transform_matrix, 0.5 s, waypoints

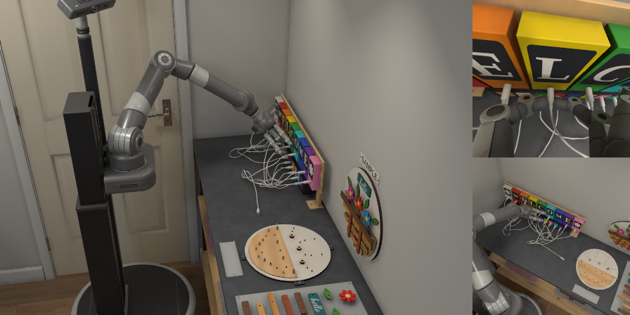R 764 220 972, 67 -9 -74, -3 -100 9, 5, tips 0 -16 157, 30 125 157, 0 12 159, -30 124 158. Base. Camera 215 -1890 2144, 13 85 -50, 99 -16 -1
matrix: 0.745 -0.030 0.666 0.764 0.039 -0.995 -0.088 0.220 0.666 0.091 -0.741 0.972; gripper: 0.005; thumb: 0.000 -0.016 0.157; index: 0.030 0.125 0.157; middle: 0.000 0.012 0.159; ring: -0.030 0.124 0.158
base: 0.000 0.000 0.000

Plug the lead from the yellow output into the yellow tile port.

matrix: 0.745 -0.031 0.667 0.777 0.037 -0.995 -0.088 0.219 0.666 0.090 -0.740 0.972; gripper: 0.000; thumb: 0.000 0.002 0.146; index: 0.030 0.127 0.155; middle: 0.000 -0.016 0.140; ring: -0.030 0.128 0.154
